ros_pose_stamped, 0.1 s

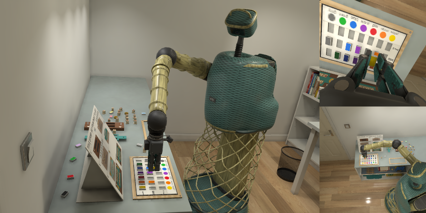R 791 307 95, -2 0 -100, 35 94 -1, 18. Base. Camera 1332 1163 799, -50 -78 -37, -86 50 9
pose: {position: {x: 0.7912, y: 0.3070, z: 0.0955}, orientation: {x: -0.180, y: -0.984, z: 0.002, w: 0.009}}
gripper: {position: 0.0181}
base: {forward: 0.0000, left: 0.0000, turn_left: 0.000}

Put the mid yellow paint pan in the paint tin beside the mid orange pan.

pose: {position: {x: 0.8060, y: 0.3387, z: 0.0773}, orientation: {x: -0.184, y: -0.983, z: -0.001, w: 0.003}}
gripper: {position: 0.0003}
base: {forward: -0.0001, left: 0.0000, turn_left: 0.000}
